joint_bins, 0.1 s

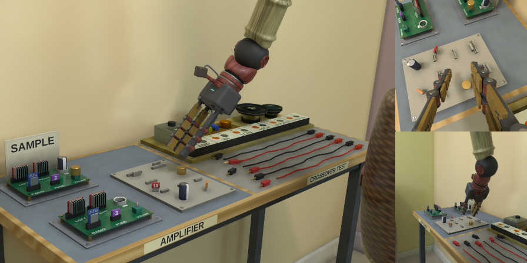R joints 16 21 61 78 87 35 35, 619 -6 81, 40 47 -78, 75 -66 -1, 39. Torso joints 391. Camera 131 1127 509, 35 -89 -30, -92 -39 6

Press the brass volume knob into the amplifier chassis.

129 130 129 126 128 128 126 75 128
